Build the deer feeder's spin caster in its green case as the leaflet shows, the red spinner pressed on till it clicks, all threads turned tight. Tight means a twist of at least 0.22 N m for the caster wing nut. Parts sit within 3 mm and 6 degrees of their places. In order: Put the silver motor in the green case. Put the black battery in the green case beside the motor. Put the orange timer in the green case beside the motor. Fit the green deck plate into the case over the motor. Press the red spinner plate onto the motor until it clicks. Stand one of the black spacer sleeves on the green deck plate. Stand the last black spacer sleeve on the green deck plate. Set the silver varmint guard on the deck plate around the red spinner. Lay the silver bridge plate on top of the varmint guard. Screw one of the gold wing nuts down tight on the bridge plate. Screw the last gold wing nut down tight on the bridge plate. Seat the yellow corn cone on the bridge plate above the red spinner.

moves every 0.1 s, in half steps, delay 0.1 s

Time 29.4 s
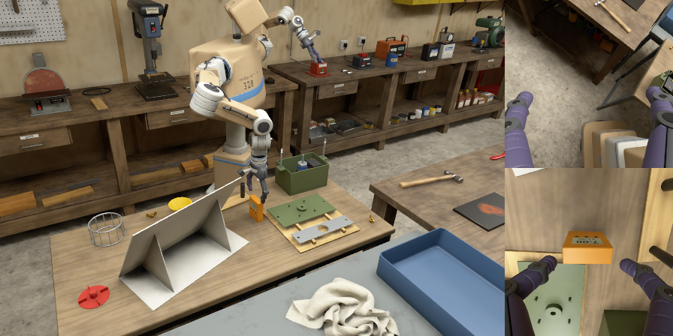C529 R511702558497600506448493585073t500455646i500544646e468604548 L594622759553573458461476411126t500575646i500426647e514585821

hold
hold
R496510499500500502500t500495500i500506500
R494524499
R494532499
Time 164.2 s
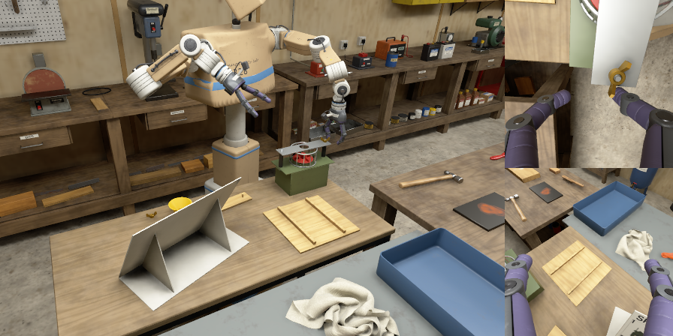C529 R514612556578557474468500405126t500426646i500574647e414595567 L597677630499600501444499583047t500535647i500471646e575592677

L473496475t500494499e460504477
L462498486t500495499e482496489
L458498504e507490504
L460500519t500499500
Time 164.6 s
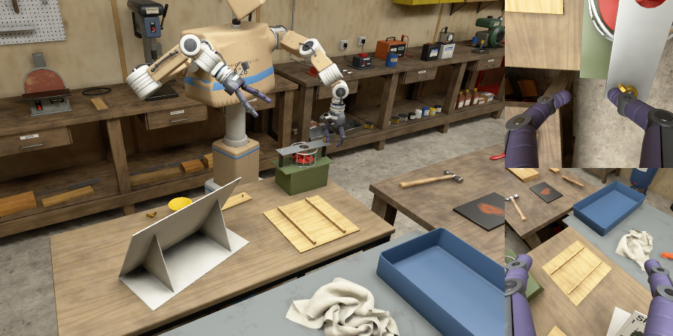C529 R514612556578557474468500405126t500426646i500574647e414595567 L592677625500600500444500583039t500527645i500471646e571591674

L471498532
L481498541t500503501
L493496542t500504501
L503496538t500505501
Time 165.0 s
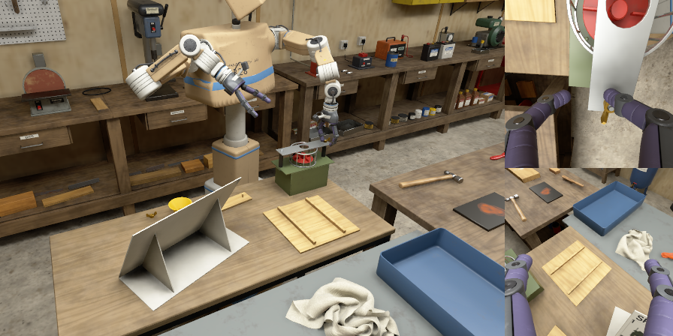C529 R514612556578557474468500405126t500426646i500574647e414595567 L587677630500600500444500583037t500525645i500471646e581588681

L509498529t500505501
L511498521t500505501
Lt500504501
L504498509
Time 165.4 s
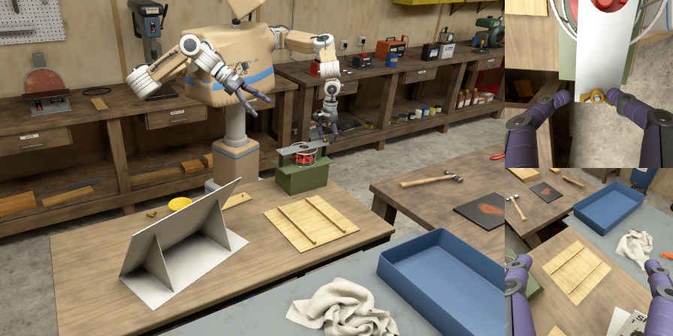C529 R513612556578557474468500405126t500426646i500574647e414595567 L589677634500600500444500583042t500530646i500471646e585588684

hold
hold
hold
L497500505500550500500t500491500i500508500
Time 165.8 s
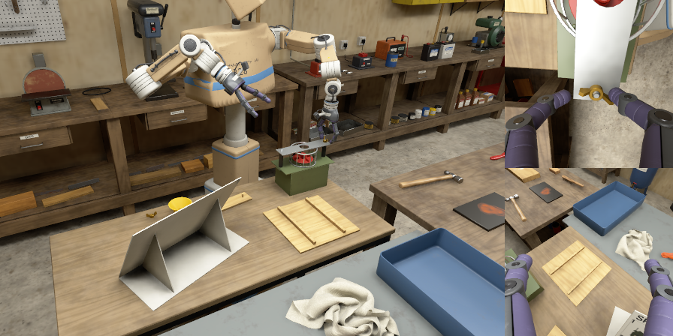C529 R513612556578557474468500405126t500426646i500574647e414595567 L589677634500600500444500583043t500531647i500471646e585588685

L492502506498600500500t500495499i500505499
L492500508498626500500t500483495i500522493
L494498509500626500500t500470487i500538481
L496496507500628500500t500464481i500544472e489470493
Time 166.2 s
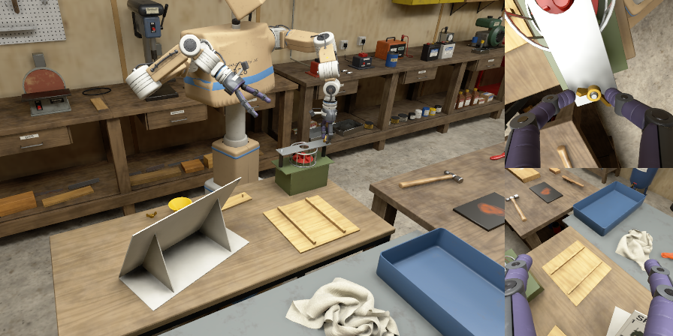C529 R513612556578557474468500405126t500426646i500574647e414595567 L588678635500600500506500600018t500521644i500486643e585585685

L496496507500628502500t500472484i500533478
L499498510500628500500t500477488i500532479
L501498511500626500500t500479489i500530481e498494500
L504498509500630500500t500481490i500528483e500502500
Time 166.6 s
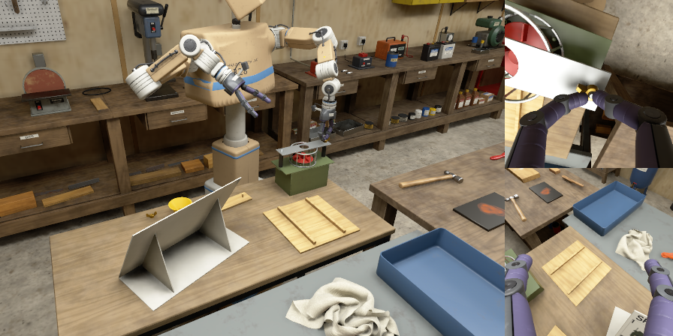C529 R513612556578557474468500405126t500426646i500574647e414595567 L587678636500600500582500558003t500512642i500492641e584580685

L504498507500626500500t500484492i500524486e499508498
L505498505500628500500t500487494i500520489e499502498
L505498505498626500500t500490495i500517491e499504498
L503498503499630498500t500493497i500514494e495504495
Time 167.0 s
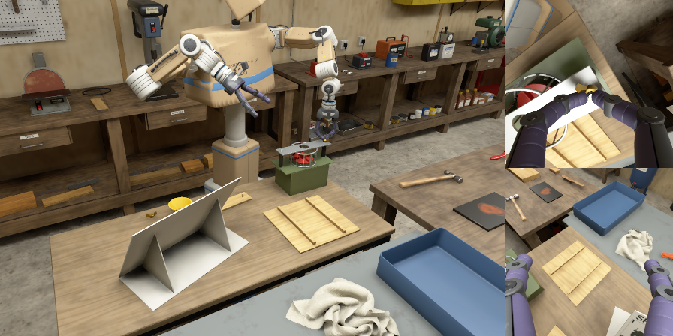C529 R513612556578557474468500405126t500426646i500574647e414595566 L588678636499600500596501473003t500511642i500491642e585580685

L503500503499620498500t500495498i500511496
L502500500498580500500t500497499i500508497e493500494
Lt500499499i500506498
Lt500501500i500503499
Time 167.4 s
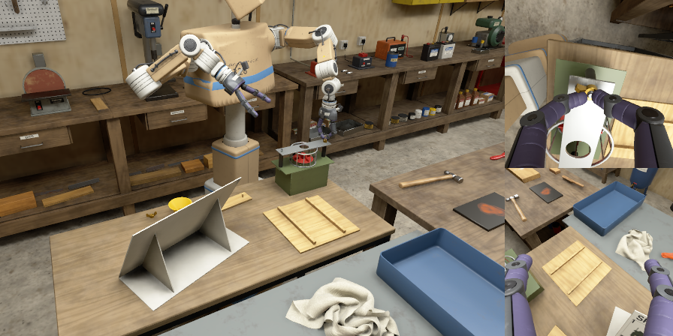C529 R513612556578557474468500405126t500426646i500574647e414595566 L588677637500600500559500419004t500511643i500491642e585580685

L500500502t500502501i500501500
Lt500503501i500500501
Li500501500
L500500502500502500500i500501500
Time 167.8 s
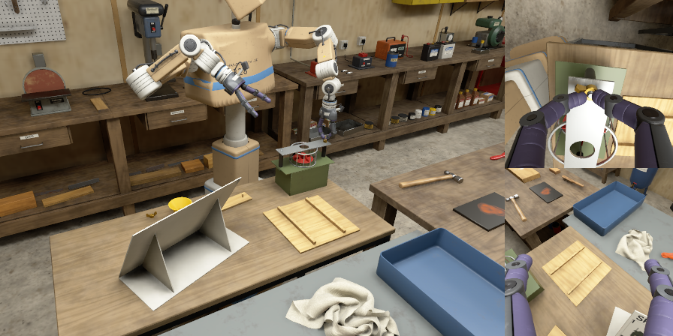C529 R514612556578557474468500405126t500426646i500574647e414595566 L588677637500600500558500418005t500512642i500490643e585579685

Li500500499
L500500502500510500500
L500500502498532500500t500502501i500502500e499506498
L500500502498544500500t500499500i500506498
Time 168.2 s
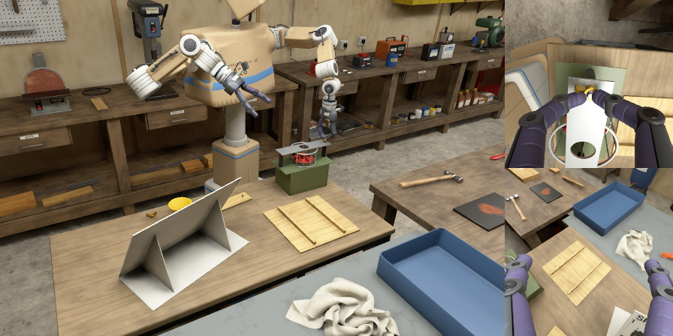C529 R513612556578557474468500405126t500426646i500574647e414595567 L588677636500600500550500413007t500512642i500488643e585579685

L498500501500532500500t500494497i500515493e500512498
L498500501t500494497i500514494
Li500513494
Lt500495498
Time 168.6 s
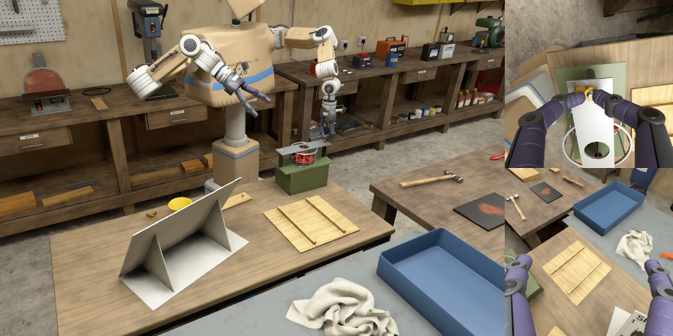C529 R514612556578557474468500405126t500426646i500574647e414595566 L588677637500600501539500408007t500512642i500489643e585581685

hold
Rt500501500i500499500 Lt500494498i500514494
R497500503513506499500t500512500i500488500 L498500501498494501500t500496498i500511495
R494502500532516498500e494488500 L498500501498478501500t500501501i500503500
R485514496553530495500t500510499i500490499e480478507 L498486501500476500500t500506503i500495503
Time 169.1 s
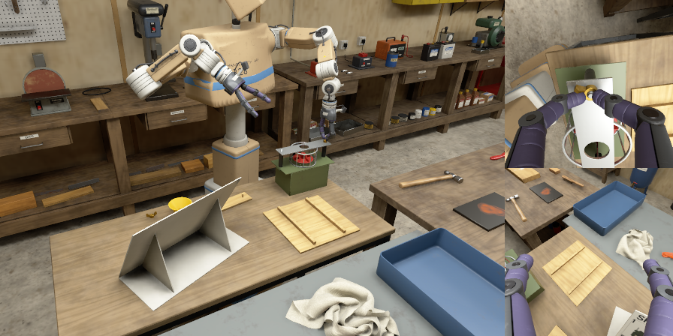C529 R513613556577559475466506406116t500433647i500566648e413594567 L588677636500600500542500409005t500512642i500489643e585581685

R473528491569542495500t500507499i500491499e470484513 L500464502t500508504i500491504
R458546485582550496500t500506500i500490500 L513446505503504495500t500509504i500490504
R448558485583554499500t500505500i500489500 L533444515506516485500t500504501i500495501
R442564485582558502500t500506500i500488500 L558450525510524478500t500501500
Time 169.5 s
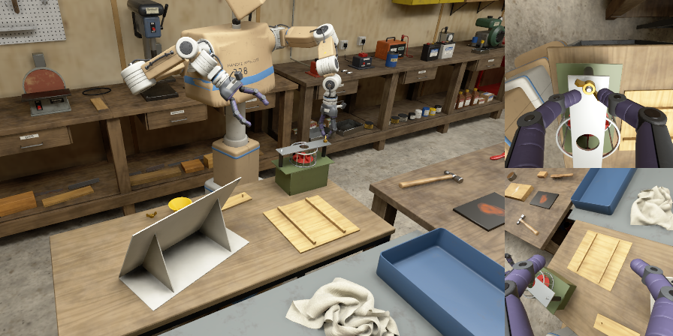C529 R507620553573567484442548435094t500443646i500554647e405591571 L590670637503600502547500411022t500520646i500481647e584575686

R439568487580560504500t500507500i500489500 L575460536510526476500
R436574486577562507500t500508500i500489500 L589466546508526475500e510480517
R433574487574564511500t500508500i500488500 L590472552506526475500e522484528
R430576490571566514500t500508500i500488500 L586476559505526472500e531488539
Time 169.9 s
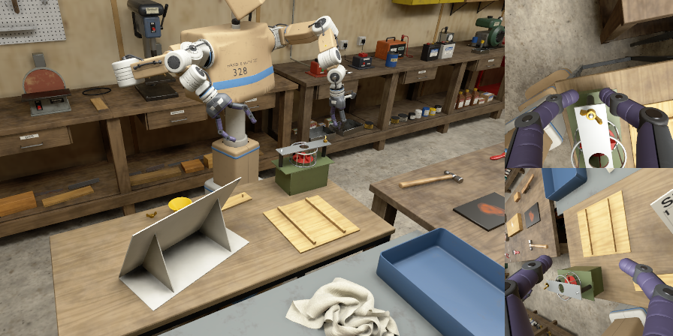C529 R494635550566575495425566497072t500452646i500540647e398588575 L606663643520598505530499405023t500520646i500481646e586569690

R424578491570570518500t500508500i500488500 L584476565503526472500e535484548
R421578492565572519500t500507500i500488500 L577480571503524472500
R421578494563574520500t500511500i500494500 L571480576503524472500e539486566
R419580496560576524500t500512500i500496500 L564482582501526471500e544494579
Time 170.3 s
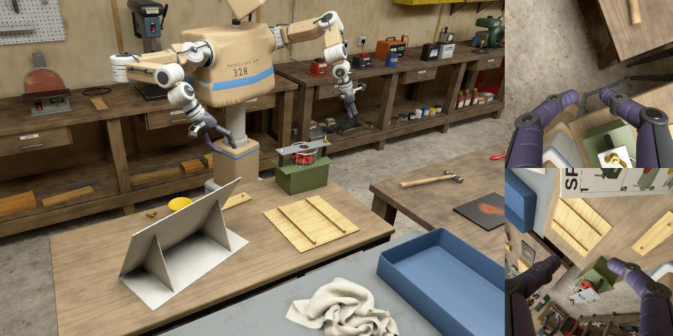C529 R479652547556583503434542562047t500462646i500526647e395585578 L624659656540592503512498401023t500520646i500481646e595565703

R420578498555578527500t500512500i500498500 L559482585499526471500e546506592
R419578502551580527500t500502499i500494498 L549484591499524471500e539506597
R418574504546582528500t500505498i500488496 L540484595499524473500e531506603
R414574507542584529500t500504499i500496499 L529486598497524472500e527518612
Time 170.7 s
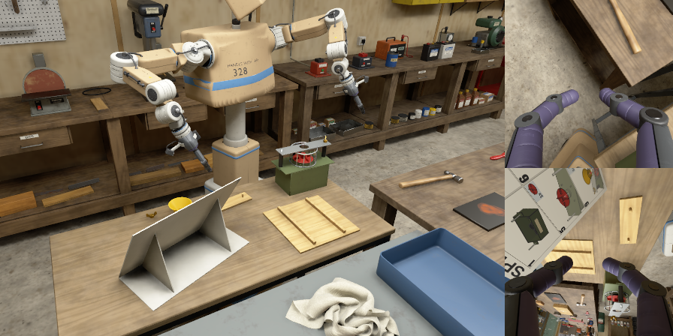C529 R462669546544589510477501597032t500473646i500521646e395586578 L636655673557582493493497400023t500520646i500481646e603566724

R413574509540584531500t500509498i500493498 L518488600497522470500e521528619
R415572511535586532500t500501501i500507502 L508488599497522470500e512544629
R416572512531588533500 L498490595495522470500e500564645
R416568514525590531500 L493492577494520474500e486574645
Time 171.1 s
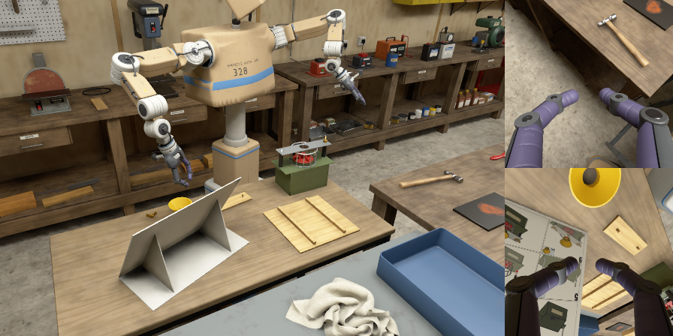C529 R443685548531594513539475589023t500478645i500518645e395588577 L639652693570569481476498403023t500520646i500481646e606574751

R415568517521592532500 L490496555496516476500e472574627
R416566520517594531500 L495496534498510483500
R416566520513596530500 L498496516
R422562521508596527500
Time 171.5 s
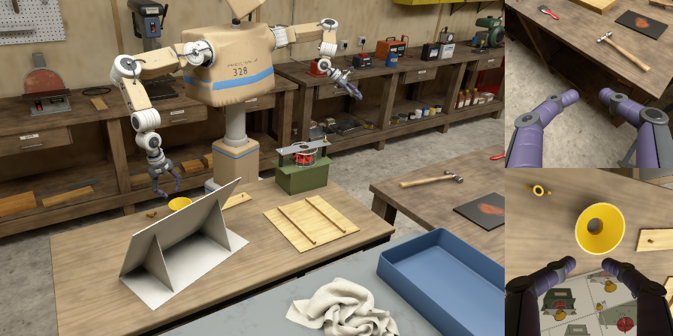C529 R426699551518598511588479543029t500477646i500523646e395591577 L638651703577558473466500406023t500520646i500481646e601585770

R424562522504598526500
R432556522500596523500
R438554525497598520500
R453546521494588517500
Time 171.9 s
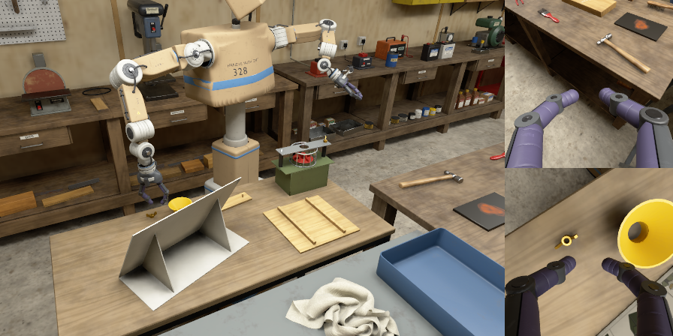C529 R411712555506600506597495476029t500477646i500523646e395595577 L638651702577558472466500406023t500520646i500481646e601585771

R471536515493572513500
R487522509494548507500
R495506503495520503500
hold
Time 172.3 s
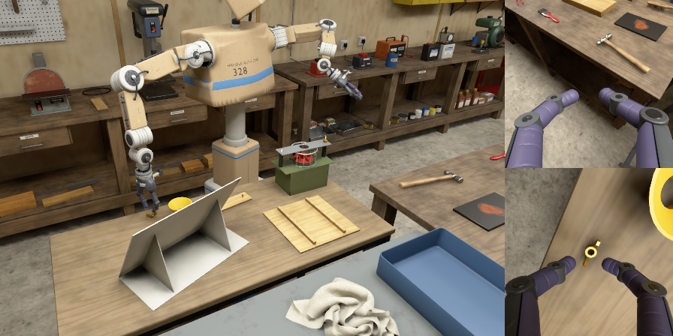C529 R405719557500600501577500436029t500477646i500523646e396598577 L638651702577558472466500406023t500520646i500481646e601585770

hold
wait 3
R501498502
hold
hold
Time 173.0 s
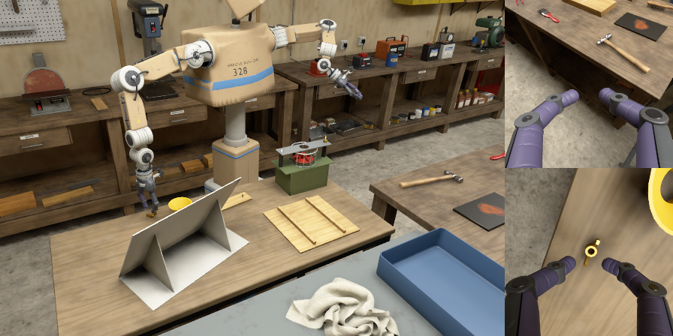C529 R406719557500600500577500436029t500477646i500523646e396598577 L638651702577558472466500406023t500520646i500481646e601585770

R501500502
R504512501500502500500
R504528501
R503536503
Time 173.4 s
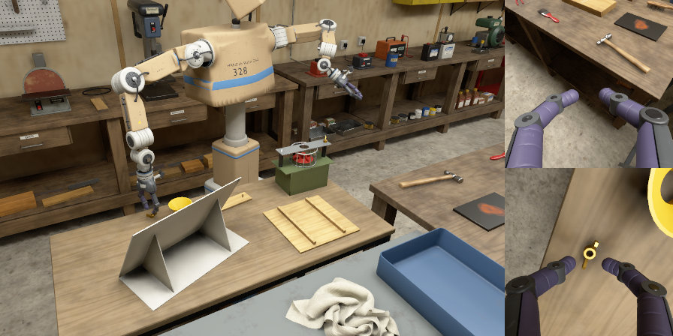C529 R406722557500600500577500436029t500477646i500523646e397601577 L638651702577558472466500406023t500520646i500481646e601585770

R501534502
R500520502
R500506502
hold
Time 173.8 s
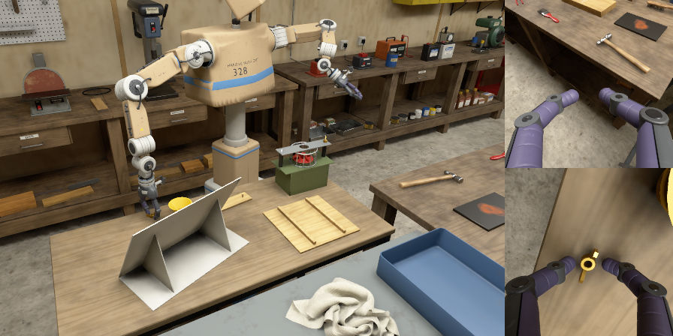C529 R407727557500600500577500436029t500477646i500523646e398605577 L638651702577558472466500406023t500520646i500481646e601585770

hold
Rt500511500i500489500
Rt500503499i500495499
R498500501t500507498i500488497
Rt500511496i500484494
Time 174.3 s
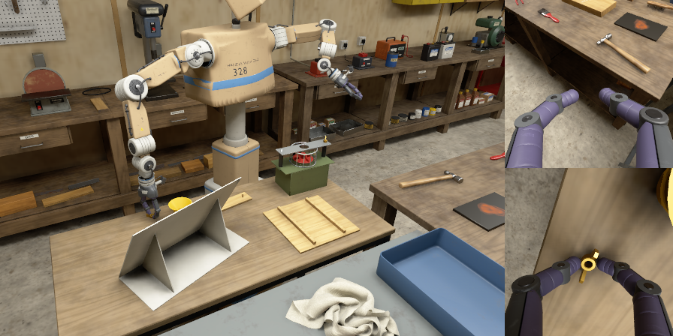C529 R407727557500600500577500436016t500483645i500515645e398605577 L638651702577558472466500406023t500520646i500481646e601585770

hold
hold
R501484502500496500500
R504460501500486500500
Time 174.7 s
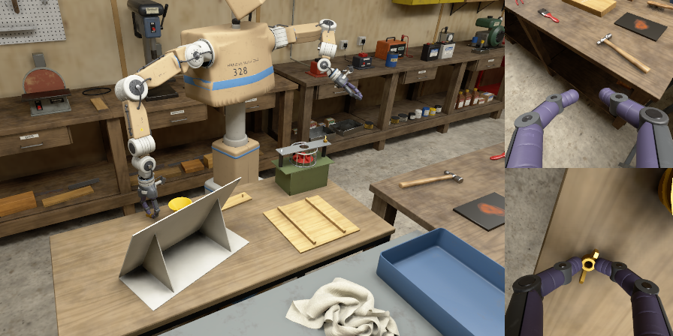C529 R407727557500600500577500436012t500485645i500513645e398605577 L638651702577558472466500406023t500520646i500481646e601585770

R512438501500462500500
R527424501500430500500
R545422503502410500500
R561426505502400500500
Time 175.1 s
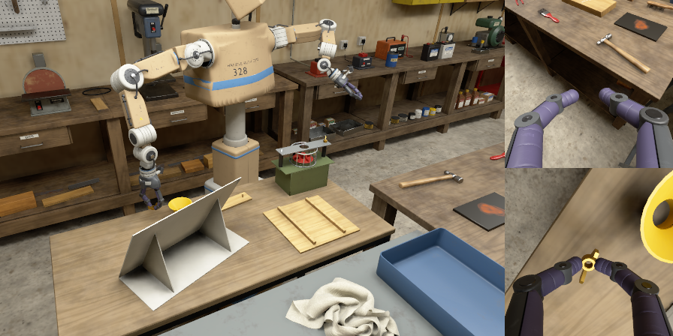C529 R412713557500600500597500474012t500485645i500513645e395594577 L638651702577558472466500406023t500520646i500481646e601585770

R570436508502400500500
R580440508500400500500
R586446512500400498500
R591450517502400500500
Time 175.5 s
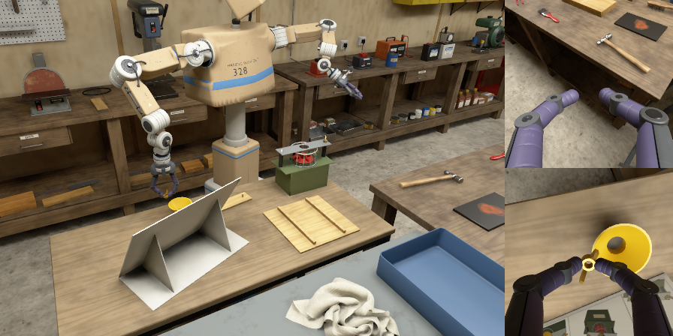C529 R428701558500600500591500542012t500485645i500513645e396591577 L638651702577558472466500406023t500520646i500481646e601585770

R593452522502398500500
R597456525500400500500
R598460527500400500500
R601460532502400500500e564550467
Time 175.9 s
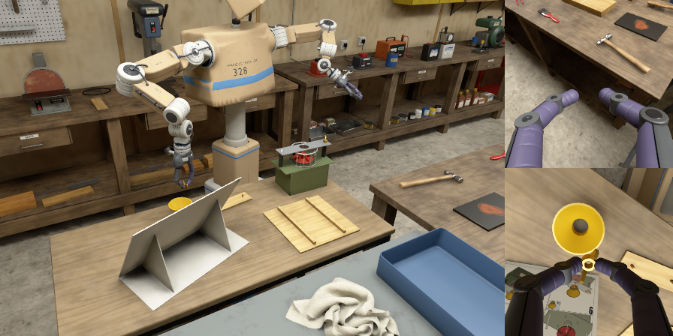C529 R447692563500600500541500591012t500485645i500513645e402598573 L638651702577558472466500406023t500520646i500481646e601585770

R603462535502400500500e582536461
R604464537500402500500e595516458
R601466540500404500500e606492459
R601468542500404500500e613476463
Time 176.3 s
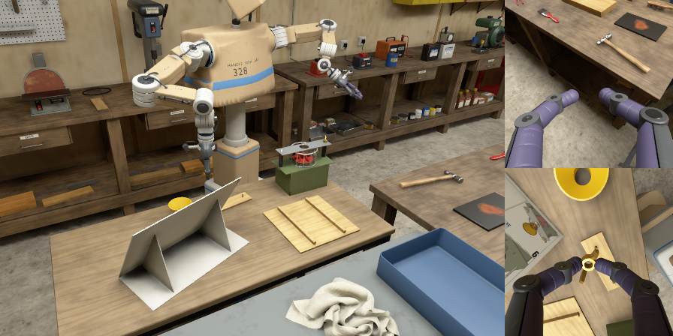C529 R469686570500600500472500596012t500485645i500513645e419602565 L638651702577558472466500406023t500520646i500481646e601585770

R602468545500402500500e623464470
R605470550500402500500e629456479
R604472553500404500500e630446492
R603472557500402500500e635434506
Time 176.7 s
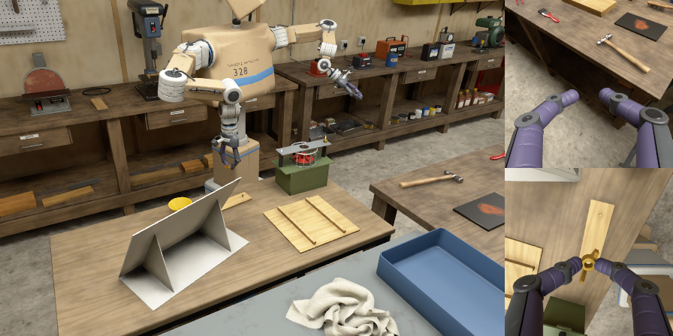C529 R490680579499600500417500557012t500485645i500513645e445593561 L638651702577558472466500406023t500520646i500481646e601585771

R601474559500402500500e633430522
R599476558500404498500e620446533
R596478562502404499500e607470540
R595480566502400499500e605480550 L496496501500500498500
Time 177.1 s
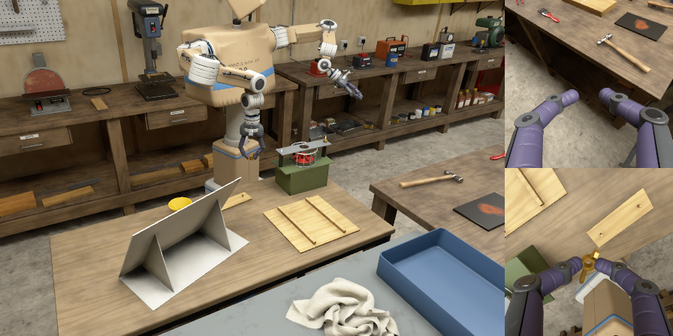C529 R511676591499600499400499491012t500485645i500513645e470582567 L639652703577558472466500406023t500520646i500481646e601585771

R591482565500400498500
R588484566500398498500
R581488564500398500500
R569490559502400500500
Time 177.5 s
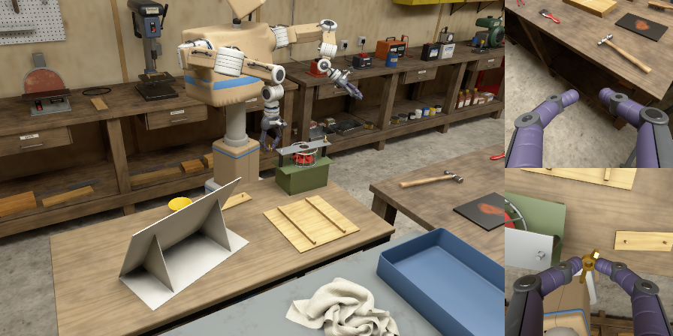C529 R529673604500600499431499428012t500485645i500513645e489579579 L639652703577557473466500406023t500520646i500481646e601585771

R552492546502410499500
R531494531500424498500
R513498516500448498500
R501498504500474498500
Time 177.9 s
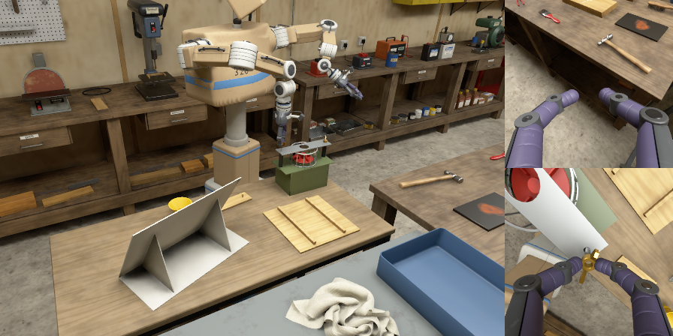C529 R538672611500600500477500403012t500485645i500513645e496577587 L639652703577557472466500406023t500520646i500481646e601585770

R498498500
hold
hold
hold
hold
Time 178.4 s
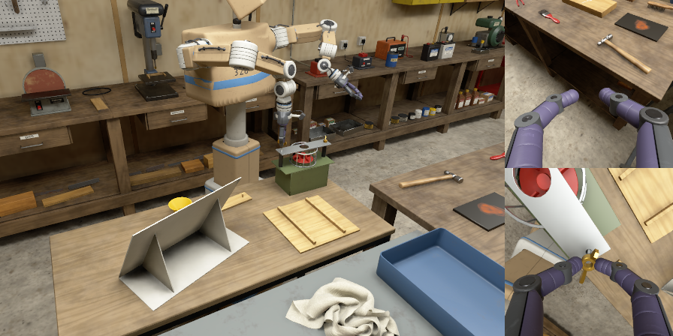C529 R538672611500600500481500402012t500485645i500513645e496577587 L639652703577557472466500406023t500520646i500481646e601585771

R492498498
hold
hold
hold
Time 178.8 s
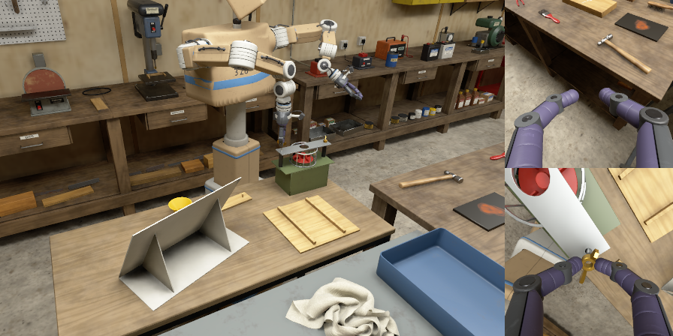C529 R537672611500600500481500402012t500485645i500513645e496577586 L639652703577557472466500406023t500520646i500481646e601585771

R496508499502500500500
R497516497
R497520497502500500500
R498516500
R498512501
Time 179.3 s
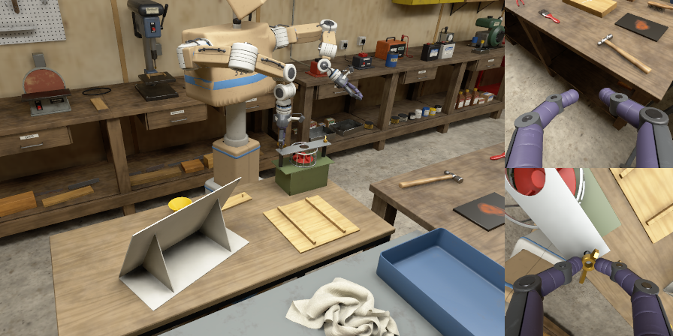C529 R538676611500600501481501402012t500485645i500513645e497580586 L639652703577557472466500406023t500520646i500481646e601585771

R496510501
R496506501
hold
hold
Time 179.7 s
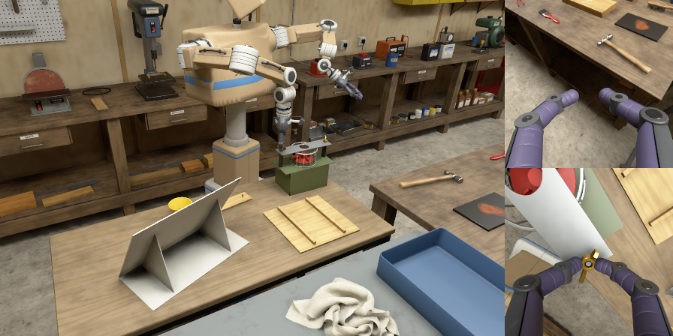C529 R538678611500600501481501402012t500485645i500513645e497581586 L639652703577557472466500406023t500520646i500481646e601585771

R497498503498500500500t500507498i500491497
R499498506t500502499i500497499
R501496502498500500500t500499500i500501500
R507494496t500496500i500502500
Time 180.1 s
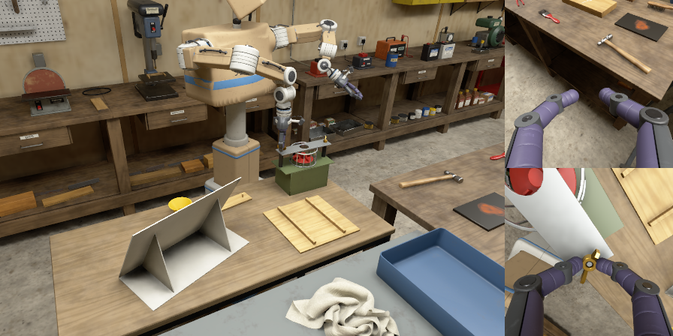C529 R538678611500600500480500402015t500485645i500516646e498581587 L639652703577557472466500406023t500520646i500481646e601585771

R511492488t500494500i500504499
R511490480t500488500i500512500
R509492471t500489501
R506492462i500508501
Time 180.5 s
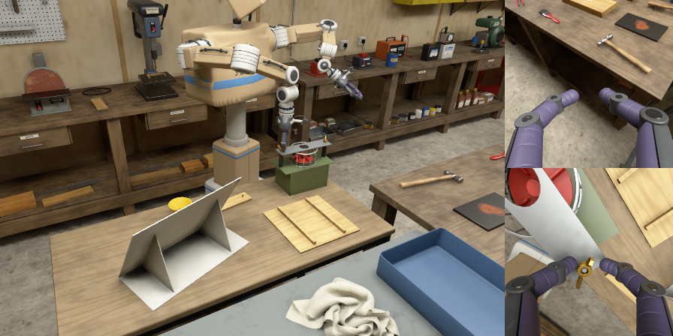C529 R541677608500600500481500402035t500474645i500525646e498580588 L639652703577557472466500406023t500520646i500481646e601585771

R493494461i500504501
R481496460
R469498467
R461498476
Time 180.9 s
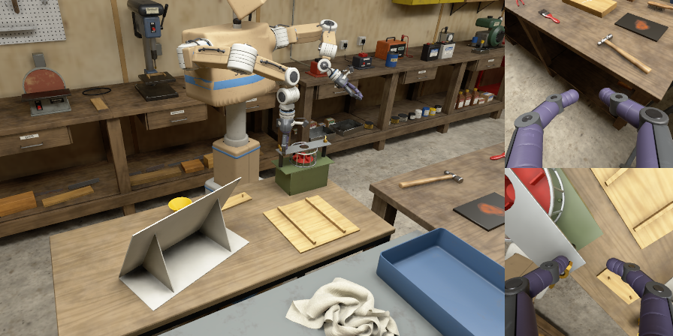C529 R539676600500600500481500402044t500468646i500528646e494579584 L639652703577557472466500406023t500520646i500481646e601585771

R456498493
R456498509t500503499
R465498524
R478498536t500501500
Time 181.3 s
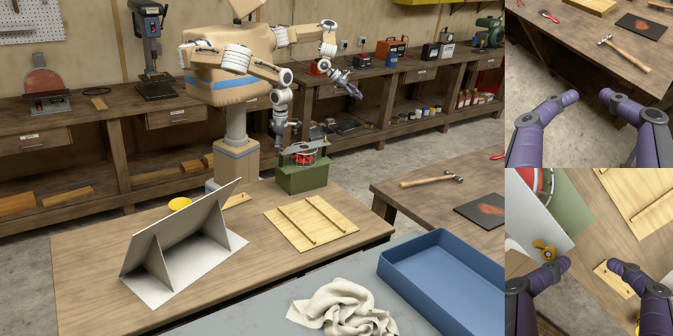C529 R532676601500600500480500402039t500473645i500528646e490578580 L639652702577557472466500406023t500520646i500481646e601585771

R496500540t500499501
R509500537t500497501
R522500528
R530498518t500495501
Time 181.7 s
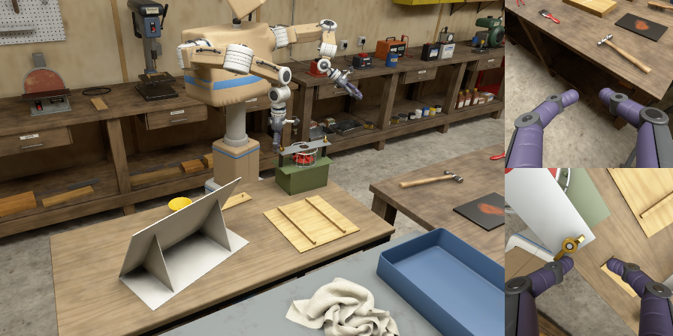C529 R533676608500600500481500402038t500474645i500528646e494579583 L639652703577557472466500406023t500520646i500481646e601585771

R535498501t500495501
R532498488
R525498475t500497501
R513498466
